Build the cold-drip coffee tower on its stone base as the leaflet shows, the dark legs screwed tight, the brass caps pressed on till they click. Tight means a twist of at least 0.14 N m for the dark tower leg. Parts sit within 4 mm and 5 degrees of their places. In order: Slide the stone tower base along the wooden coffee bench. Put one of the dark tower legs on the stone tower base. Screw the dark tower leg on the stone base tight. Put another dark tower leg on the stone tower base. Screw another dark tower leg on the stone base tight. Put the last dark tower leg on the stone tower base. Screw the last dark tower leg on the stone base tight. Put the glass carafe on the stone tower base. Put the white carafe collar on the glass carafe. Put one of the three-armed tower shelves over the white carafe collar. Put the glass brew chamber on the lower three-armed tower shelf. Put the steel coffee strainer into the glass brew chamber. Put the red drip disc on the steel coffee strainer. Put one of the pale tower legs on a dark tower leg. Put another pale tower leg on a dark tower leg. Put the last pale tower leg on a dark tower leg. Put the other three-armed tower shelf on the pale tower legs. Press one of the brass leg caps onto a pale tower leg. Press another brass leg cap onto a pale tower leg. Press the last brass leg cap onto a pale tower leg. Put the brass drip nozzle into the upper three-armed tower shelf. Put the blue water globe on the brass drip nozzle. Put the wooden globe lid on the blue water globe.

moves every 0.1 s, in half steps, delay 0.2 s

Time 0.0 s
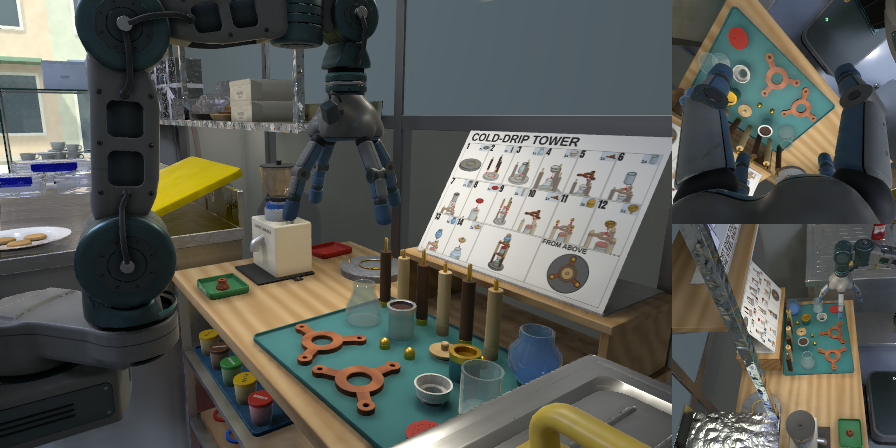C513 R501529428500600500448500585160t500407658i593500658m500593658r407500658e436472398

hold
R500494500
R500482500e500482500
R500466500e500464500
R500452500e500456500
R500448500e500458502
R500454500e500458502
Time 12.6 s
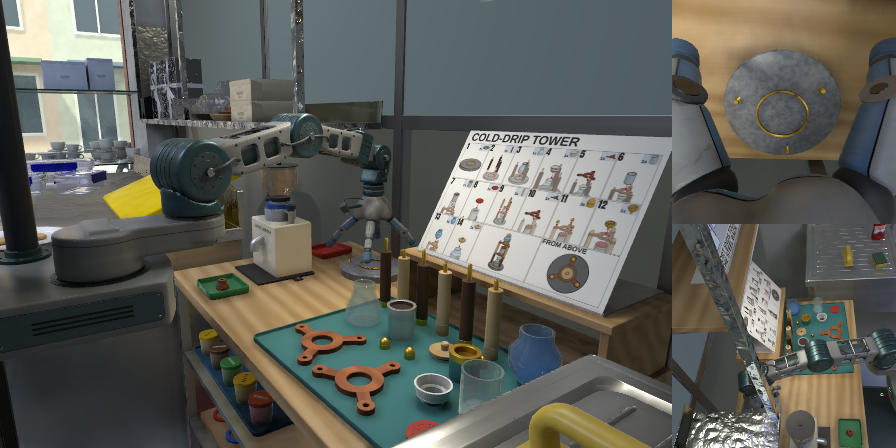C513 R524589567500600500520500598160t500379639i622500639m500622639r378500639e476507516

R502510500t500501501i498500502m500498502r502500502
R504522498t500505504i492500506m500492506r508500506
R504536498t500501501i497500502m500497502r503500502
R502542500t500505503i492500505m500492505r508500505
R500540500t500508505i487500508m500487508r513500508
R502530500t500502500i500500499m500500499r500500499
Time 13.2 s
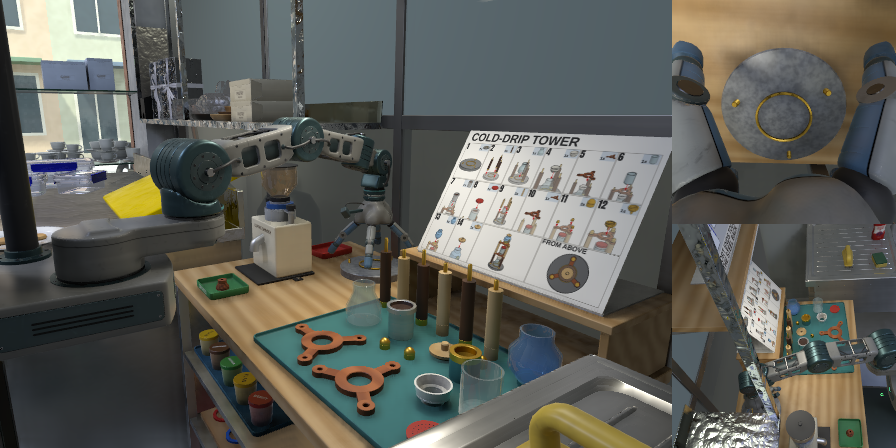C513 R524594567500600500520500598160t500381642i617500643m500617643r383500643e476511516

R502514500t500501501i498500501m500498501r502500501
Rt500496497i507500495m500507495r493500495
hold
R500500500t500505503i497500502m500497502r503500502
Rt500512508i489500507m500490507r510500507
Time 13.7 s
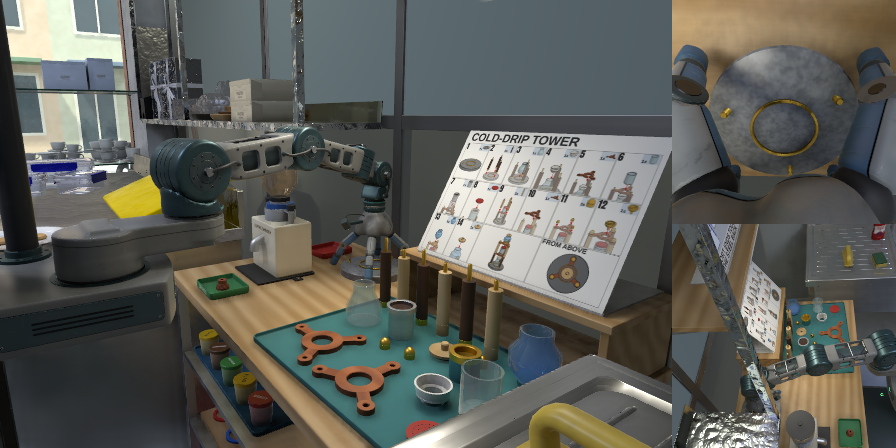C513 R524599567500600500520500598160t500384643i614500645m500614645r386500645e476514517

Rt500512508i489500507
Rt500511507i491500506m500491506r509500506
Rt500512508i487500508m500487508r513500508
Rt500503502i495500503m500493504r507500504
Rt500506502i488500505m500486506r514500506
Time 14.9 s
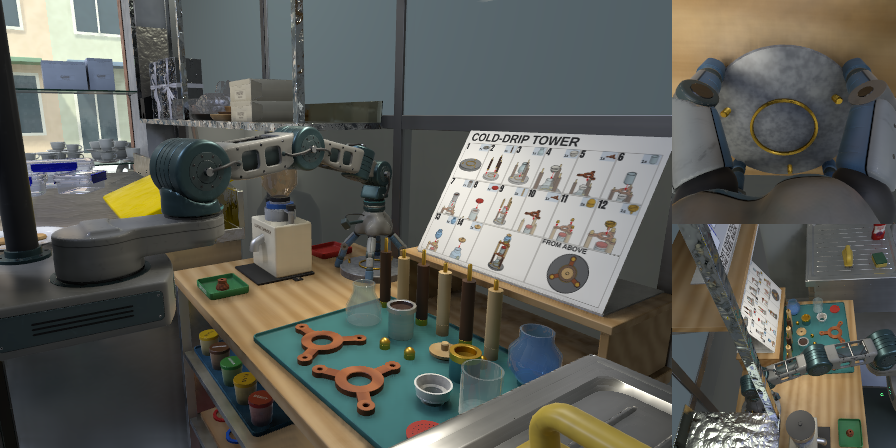C513 R525599567500600500520500598160t500400653i600500653m500602652r398500652e476514517

R474502464498494502500
R467502455500494500500e501442466
R467502451500494500500e498444462
R465502447500494502500
R465502449500494502500
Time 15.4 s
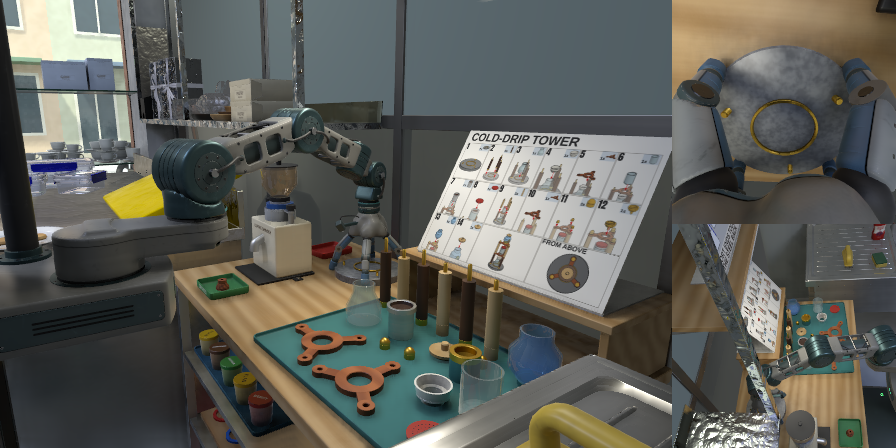C513 R519599560501600500515500599160t500400653i600500653m500602652r398500652e476502511

R465502449498494500500
R465502449498494500500
R465502449500494502500
R465502449500494502500
R465502449498494500500
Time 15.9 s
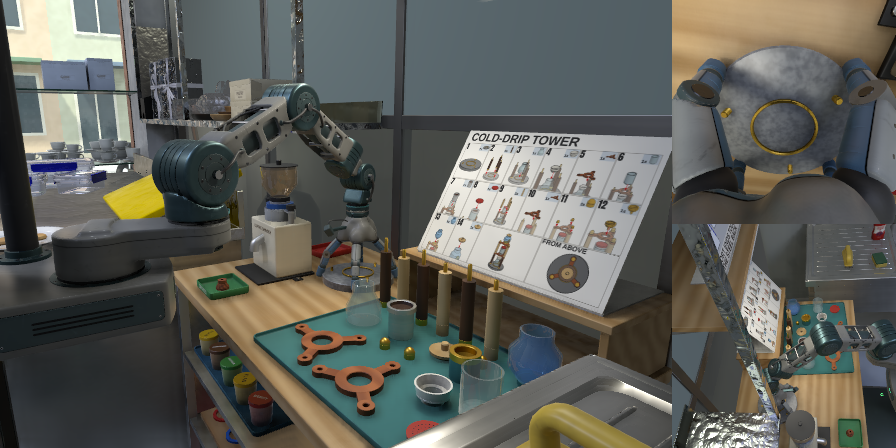C513 R510599547500600500509499600160t500400653i600500653m500602652r398500652e474490503

R465502449500494500500
R465502449500494502500
R465502449
R467502451500496500500
R470502457498494502500
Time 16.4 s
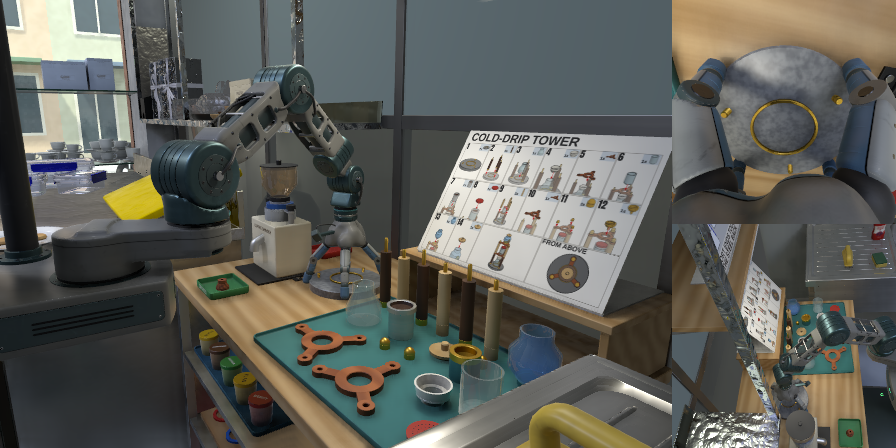C513 R503599536501600500505500600160t500400653i600500653m500602652r398500652e471482496

R477502466498496502500
R486502479
Rm499476509
hold
hold
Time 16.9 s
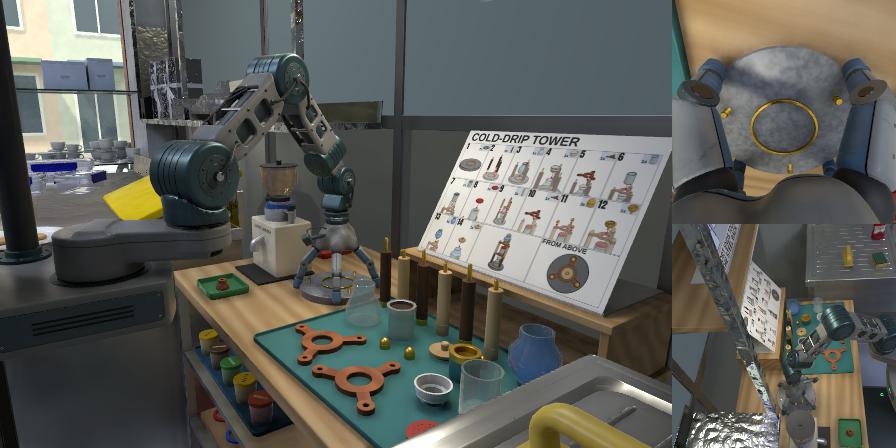C513 R499599531500600500502500600160t500400653i600500653m500602652r398500652e469479493

Rt500506502i490500504m500488505r511500505
Rt500499500i501500500m500499500r500500499
Rt500498498i502500498m500502498r498500498
Rt500496497i504500497m500504497r496500497
Rt500492494i509500494m500506495r493500495
Rt500491494m500506495r492500494
Ri507500496m500506496r495500496
Rt500496498m500502499
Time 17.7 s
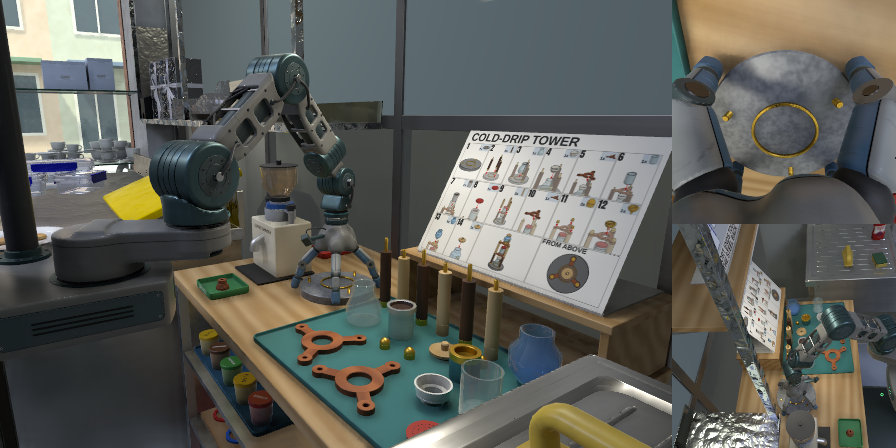C513 R498600530500600500502500600160t500394649i606500649m500609647r392500648e470479493

R502494500
R500486500i501500499
R500472500
R500456500
R500454500
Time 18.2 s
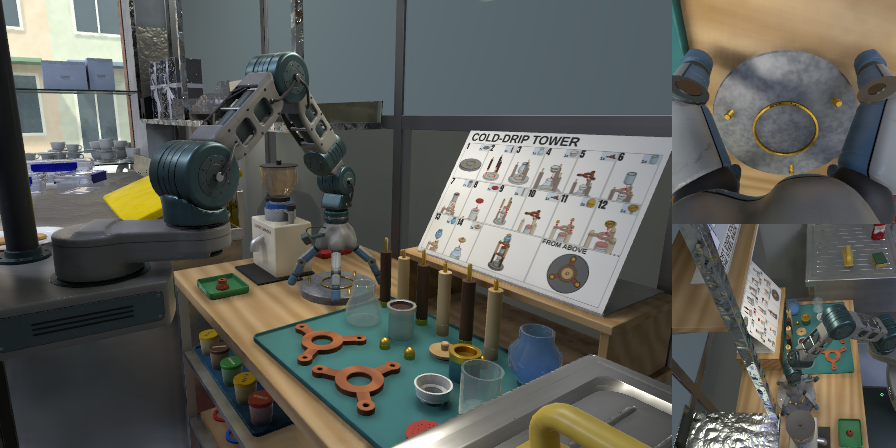C513 R498596530500600500502500600160t500389646i611500646m500612645r389500645e469477492

R500464500
R500480502
R500492502
hold
hold
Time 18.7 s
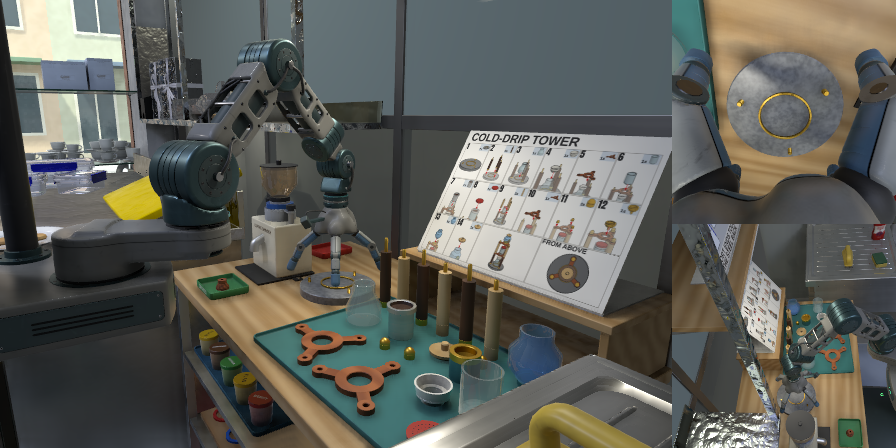C513 R498589530500600500502500600160t500389646i611500646m500612645r389500645e466473489

hold
Rt500502502i498500502m500497502r502500502
Rt500508506i492500506m500491506r508500506
Rt500514510i486500510m500486510r514500510
Rt500515510i485500510m500484511r516500511
Rt500511506i488500507m500488507
hold
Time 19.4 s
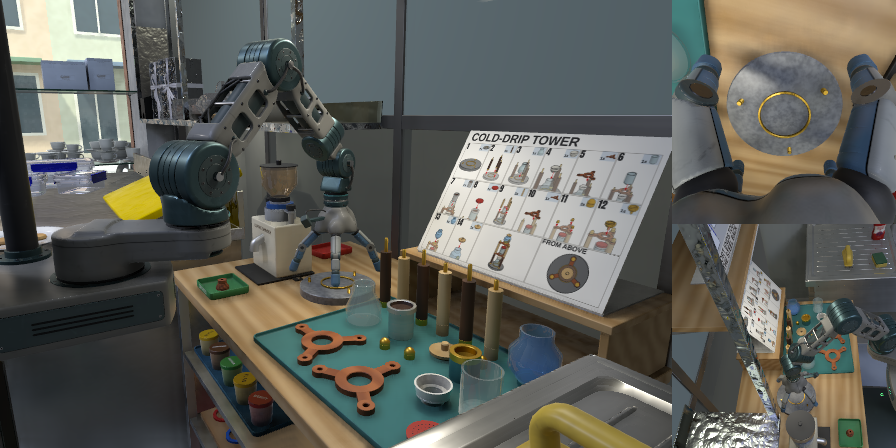C513 R498589530500600500502500600160t500403656i598500655m500598655r402500655e466473489

Rm500497501
Rr501500500
R500498498
R502488496500496500500
R501474488500492500500
R501456470500480500500
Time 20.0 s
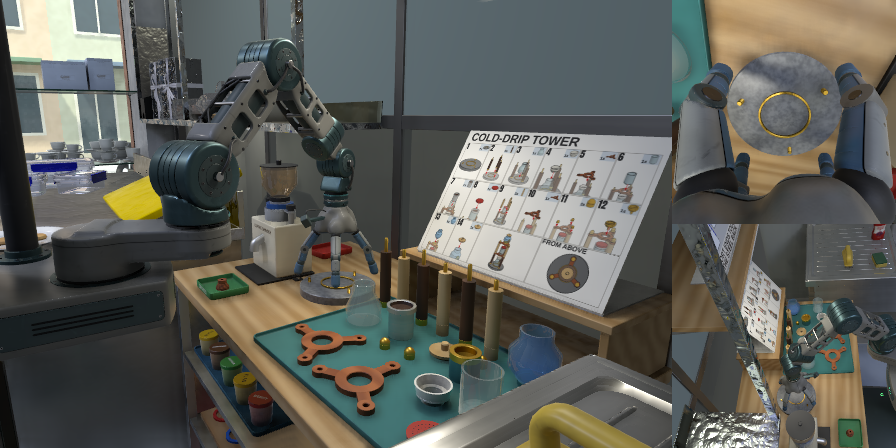C513 R498587529500600500500500600160t500407657i594500657m500593657r407500657e466473488

R505440451500466500500t500506500i494500500m500493500r506500500
R512428437500452500500t500513500i488500500m500487500r512500500
R521426430500442500500t500512500i488500500r512500500
R533426432500434500500t500512500i489500500m500489500r511500500
R546426439498428502500t500512500i489500500m500488500r511500500
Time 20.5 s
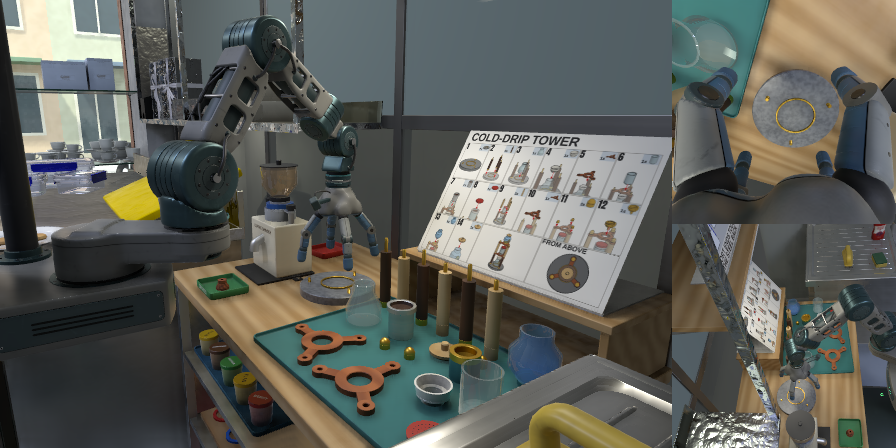C513 R501572516501600500467500594146t500418657i584500658m500583658r416500658e462464472

R564430452498426502500t500512500i489500500m500488500r511500500
R577438462498426500500t500512500i489500500m500488500r511500500
R580454476498432500500t500512500i489500500m500488500r511500500
R575470489500442500500t500512500i489500500m500488500r511500500
R554494497500462500500t500512500i489500500m500488500r511500500
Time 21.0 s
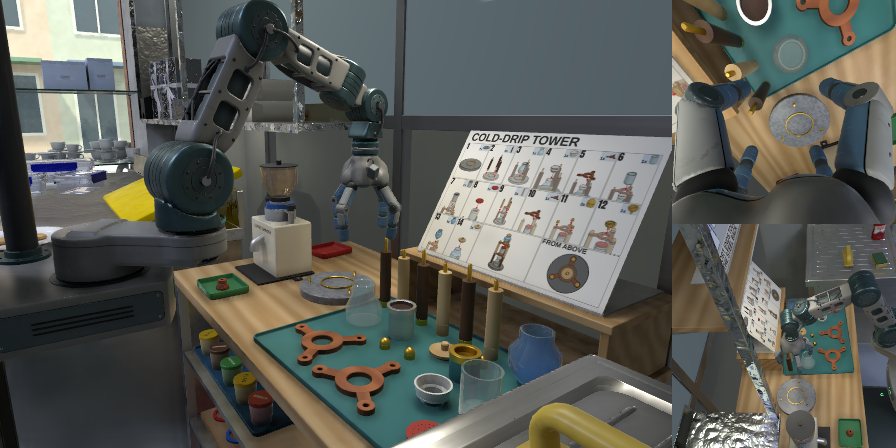C513 R518554504500600500415500553113t500435658i569500658m500567658r431500658e465463463

R530510499500480498500t500512500i489500500m500488500r511500500
R512510503t500512500i489500500m500488500r512500500
Rt500512500i488500500m500488500r512500500
Rt500512500i488500500m500488500r512500500
Rt500512500i488500500m500488500r512500500
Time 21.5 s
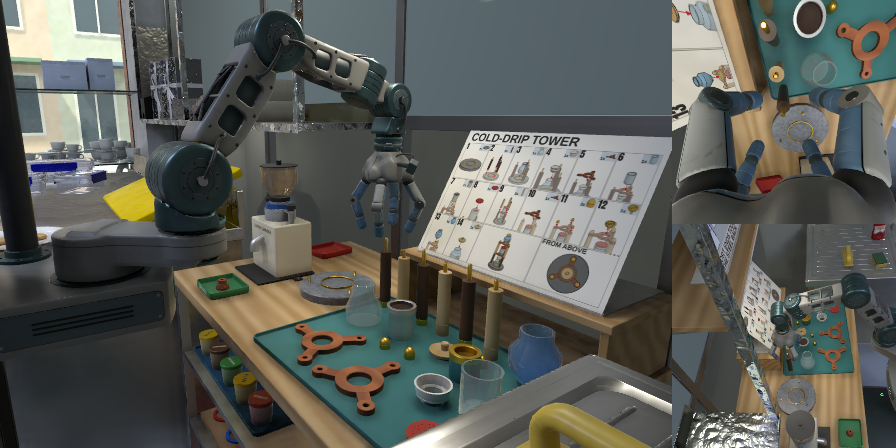C513 R526554504500600500407500536077t500454658i553500658m500550658r448500658e470467464

Rt500512500i487500500m500487500r513500500
Rt500505500i487500500m500487500r513500500
Rt500505500i487500500m500494500r512500500
Rt500503500i494500500m500494500r506500500
Rt500501499i498500499m500498499r502500499
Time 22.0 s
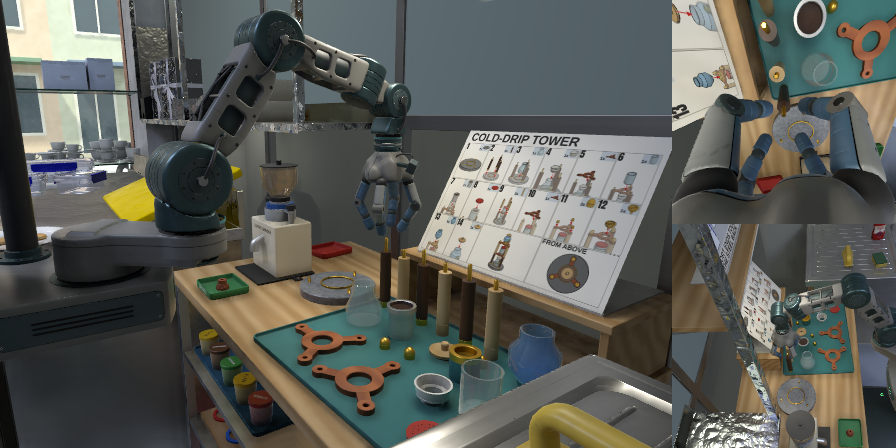C513 R526554504500600500407500536046t500468658i533500658m500533658r467500658e470467464

Rt500505498i493500497m500491497r507500497
Rt500503499i494500498m500496498r505500498
Rt500507498i489500497m500491497r511500497
Rt500509497i485500495m500487495r515500495
Rt500509497i486500495m500487495r514500495
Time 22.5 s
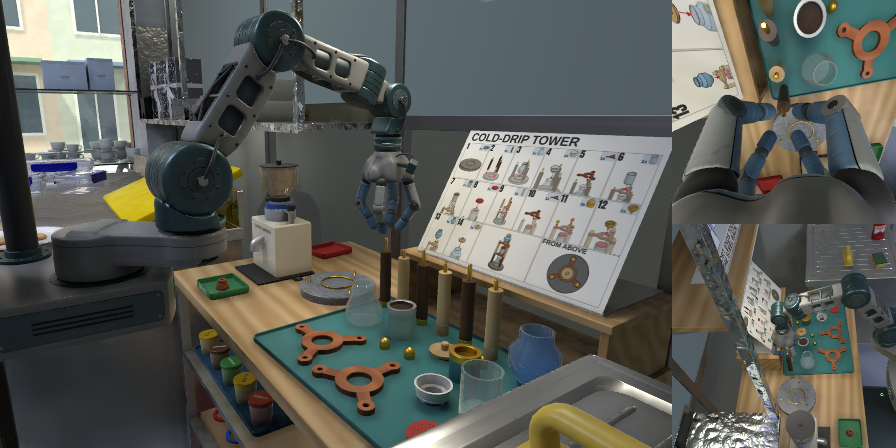C513 R526554504500600500407500536031t500474656i524500655m500525655r475500655e470467464

Rt500494502i508500503m500507503r493500503
Ri513500505
hold
hold
hold
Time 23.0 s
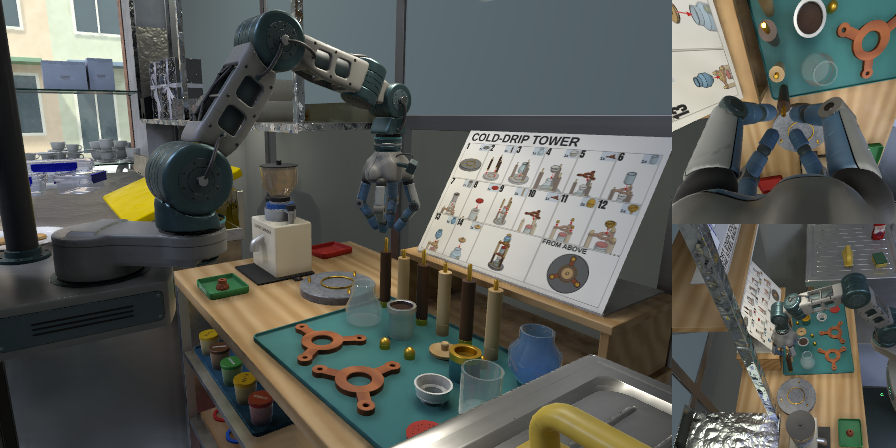C513 R526554504500600500407500536038t500471657i528500657m500528657r472500657e470467464

hold
R500510500r499500500
R500522502
R500538502
R500552502
R500560500
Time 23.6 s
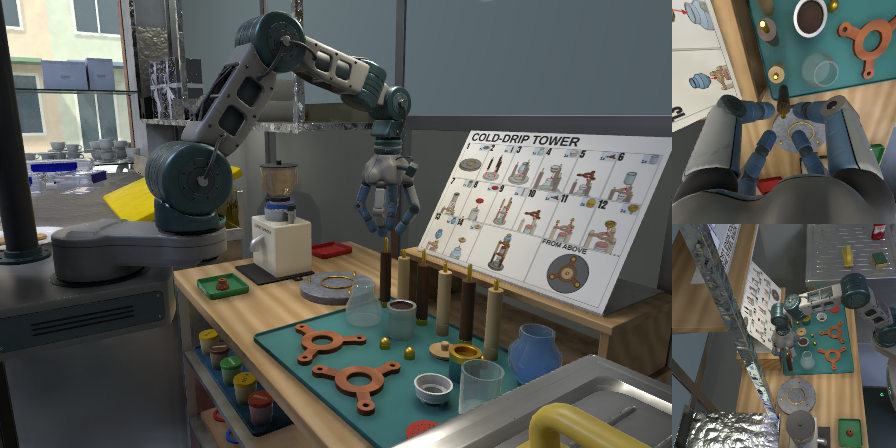C513 R526559504500600500407500536040t500470657i529500658m500529657r471500657e471468465

R500556500500500500500
R498542500
R498528500t500505500i494500500m500495500r506500500
R500516500t500511500i488500500m500489500r512500500
Ri488500500m500488500r512500500
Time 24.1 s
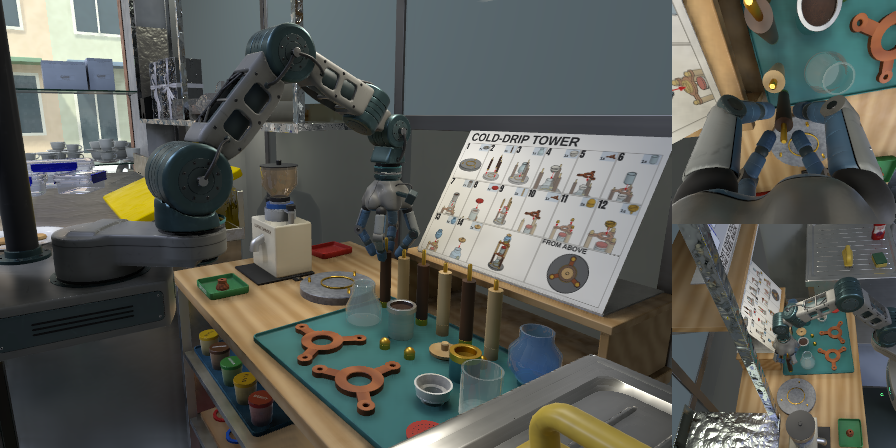C513 R526572504500600500407500536039t500471657i529500658m500529657r471500657e474471468

Rt500503500i498500499m500498499r502500499
Rt500503498i494500497m500494497r506500497
R500500500t500504498i491500496m500493496r508500496
Rm500492497
R500498500i492500497
R500488500
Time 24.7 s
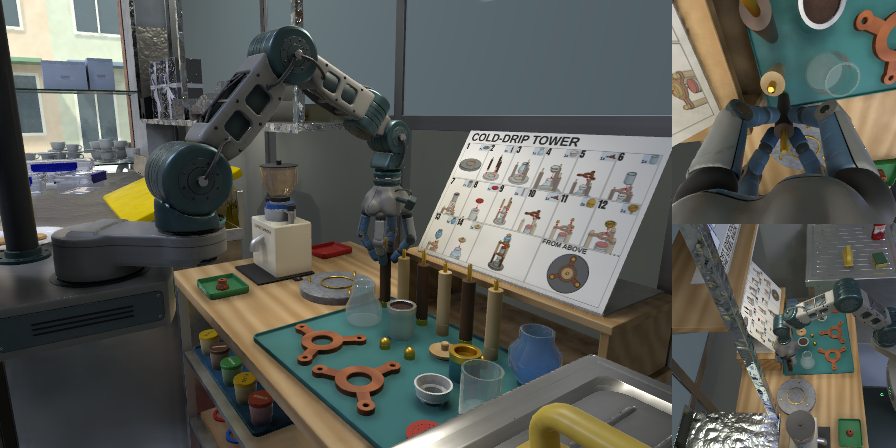C513 R526573504500600500407500536021t500480656i520500657m500520656r480500657e475472468

R498474500t500504498i492500496m500493497
R494456503500498500500r508500496
R487442509500492500500
R464440526500480500500
R440448540500468500500
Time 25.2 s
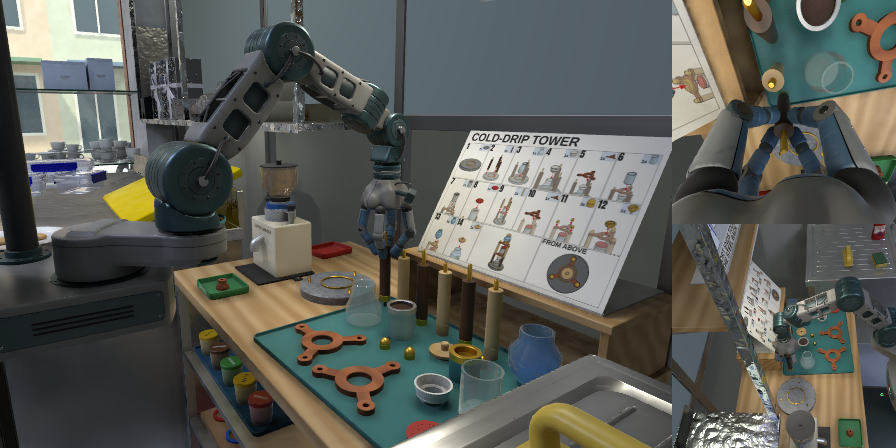C513 R524564505500600500406500534020t500480656i520500657m500520657r480500657e471468466

R423462550500462500500
R417476554500458502500
R415486557498456502500e465492512
R413494559498454500500
R413500557500454500500
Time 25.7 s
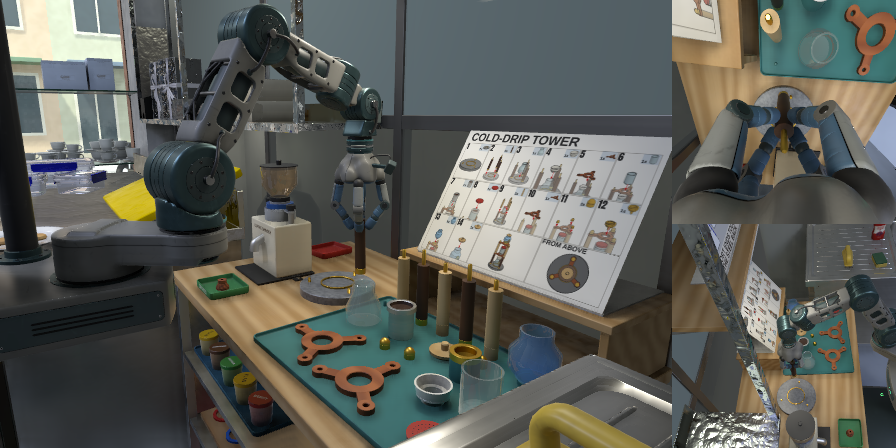C513 R507555516500600500400500504020t500480656i520500657m500520657r480500657e460463468

R413508557500456502500
R423518552500460502500
R436526543500468502500
R458526526500480502500
R481522512500490500500
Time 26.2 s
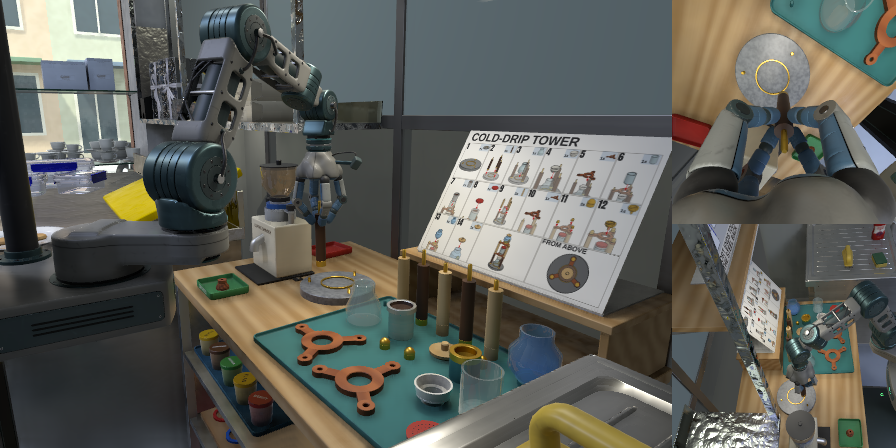C513 R485558531500600500407500464020t500480656i520500657m500520657r480500657e453462474

R494512505502496500500
hold
hold
hold
R500508498
